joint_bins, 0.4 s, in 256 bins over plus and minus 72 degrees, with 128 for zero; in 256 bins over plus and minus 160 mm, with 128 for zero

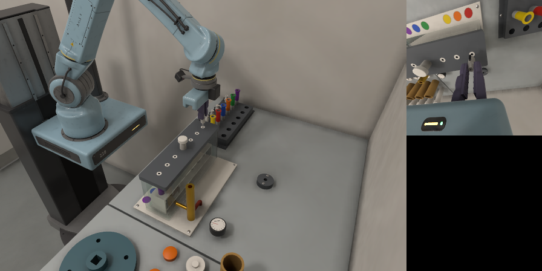R joints -24 23 -21 104 -7 64 -18, 530 64 1011, 0 0 -100, 1 100 0, 10. Torso joints 491. Camera 857 -538 1464, -38 69 -62, 88 48 0

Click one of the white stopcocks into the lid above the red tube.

129 130 129 130 131 123 128 0 128
